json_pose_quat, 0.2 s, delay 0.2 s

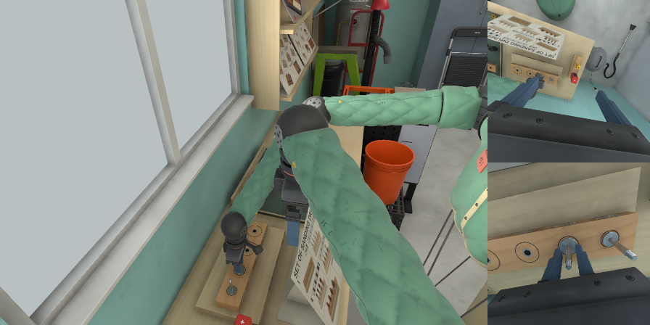R 834 134 103, 0 0 -100, 1 100 0, 26. L 620 318 583, 0 0 -100, 0 100 0, 110. Base. Camera 581 770 1058, 25 -77 -59, -96 -26 -6
{"right": {"position": [0.834, 0.134, 0.103], "rotation": [0.001, 0.005, 1.000, -0.001], "gripper": 0.026}, "left": {"position": [0.620, 0.318, 0.583], "rotation": [0.001, 0.001, -1.000, 0.000], "gripper": 0.110}, "base": [0.000, 0.000, 0.000]}

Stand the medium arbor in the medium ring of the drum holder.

{"right": {"position": [0.833, 0.127, 0.159]}, "left": {"position": [0.619, 0.318, 0.584], "rotation": [0.002, 0.000, -1.000, -0.001]}}
